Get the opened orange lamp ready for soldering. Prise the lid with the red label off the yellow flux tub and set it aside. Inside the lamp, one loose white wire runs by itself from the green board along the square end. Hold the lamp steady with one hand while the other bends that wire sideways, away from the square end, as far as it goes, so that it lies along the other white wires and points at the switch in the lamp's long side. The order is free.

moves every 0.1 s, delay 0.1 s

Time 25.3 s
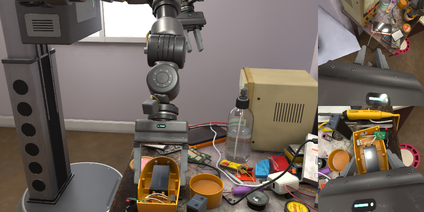C522 R497595379495580440400500508083e501502471 L527550495522579443407500464030e515515591

R500500500500500500490
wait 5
R500490503
R501479507
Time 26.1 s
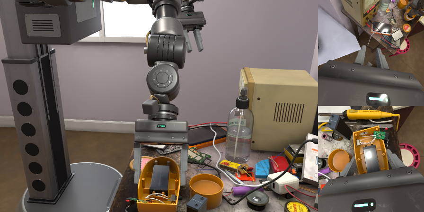C522 R497595379495580440400500508083e501502471 L527550495522579443407500464030e515515591

R502468511500499500500
R503464516499496500500
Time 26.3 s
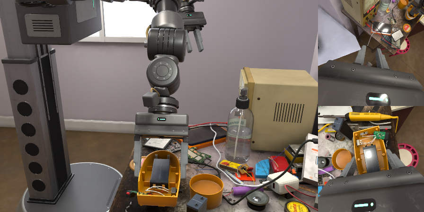C522 R497592380495580440400500508083e501499473 L527550494522579443407500464030e515515591

R504469521499490500500
R505480525500485500500
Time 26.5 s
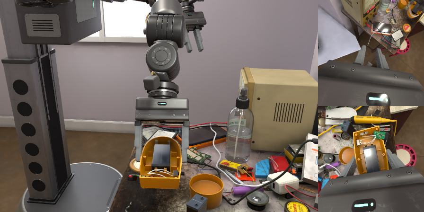C522 R498583384498580440400500503083e501493477 L527550495522579443407500464030e515515591

R506489526500482500500
R507493526500482500500e498491519
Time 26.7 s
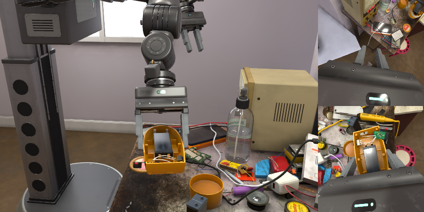C522 R499579390505580440400500491083e501490483 L527550495522579443407500464030e515515591

R506495526500482500500e498492516
R506495526500481500500e498493514
